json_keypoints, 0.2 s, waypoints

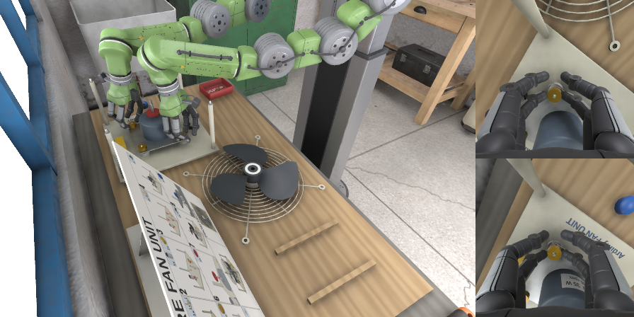R 707 -174 58, 8 -15 -99, -90 -44 0, 17, tips 18 -16 147, 18 17 147, -18 19 146, -18 -21 147. L 589 -2 57, -13 12 -98, 90 44 -6, 16, tips 18 16 147, 18 -16 147, -18 -19 147, -18 19 147. Base. Camera 873 660 630, -42 -58 -69, -81 58 1
{"right": {"points": [697.9, -156.4, 176.3, 723.6, -166.2, 58.1, 690.7, -182.3, 57.9], "thumb": [18.4, -15.6, 146.6], "index": [18.4, 17.0, 146.8], "middle": [-18.4, 18.7, 146.4], "ring": [-18.4, -20.5, 147.0]}, "left": {"points": [604.7, -17.1, 174.9, 605.6, 5.7, 55.7, 573.1, -10.2, 58.0], "thumb": [18.5, 15.8, 146.7], "index": [18.4, -16.5, 146.8], "middle": [-18.4, -18.7, 147.3], "ring": [-18.4, 18.6, 147.3]}, "base": [0.0, 0.0, 0.000]}

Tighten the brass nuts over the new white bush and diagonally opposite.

{"right": {"points": [697.8, -156.8, 176.1, 720.9, -168.0, 57.8, 692.8, -181.4, 57.7], "thumb": [18.4, -12.2, 145.6], "index": [18.4, 11.6, 145.3], "middle": [-18.4, 12.7, 144.9], "ring": [-18.4, -15.5, 145.4]}, "left": {"points": [604.3, -17.4, 174.8, 598.1, 1.9, 56.1, 580.0, -6.6, 57.3], "thumb": [18.5, 2.9, 140.6], "index": [18.4, 3.0, 137.6], "middle": [-18.4, 2.8, 137.7], "ring": [-18.4, -2.3, 137.7]}, "base": [0.1, 0.0, 0.000]}
